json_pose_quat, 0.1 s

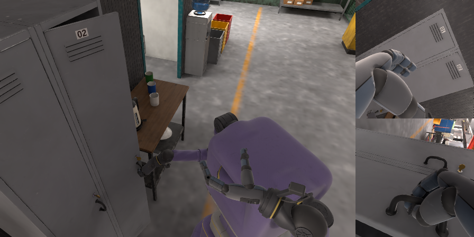R 473 -432 898, 50 -67 -56, 80 60 -1, 0, tips 17 40 103, 26 44 105, 7 44 105. L 372 111 1593, -15 -97 17, -95 19 26, 83, tips 17 11 104, 26 -92 107, 7 -92 107. Camera 618 353 2018, -33 -67 -67, -90 43 2
{"right": {"position": [0.473, -0.432, 0.898], "rotation": [0.418, 0.390, 0.792, -0.214], "gripper": 0.000, "thumb": [0.017, 0.040, 0.103], "index": [0.026, 0.044, 0.105], "middle": [0.007, 0.044, 0.105]}, "left": {"position": [0.372, 0.111, 1.593], "rotation": [0.640, 0.481, -0.430, 0.418], "gripper": 0.083, "thumb": [0.017, 0.011, 0.104], "index": [0.026, -0.092, 0.107], "middle": [0.007, -0.092, 0.107]}}

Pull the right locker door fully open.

{"right": {"position": [0.465, -0.391, 0.898], "rotation": [0.412, 0.419, 0.776, -0.229], "thumb": [0.020, 0.056, 0.094], "index": [0.026, 0.029, 0.096], "middle": [0.007, 0.038, 0.102]}}
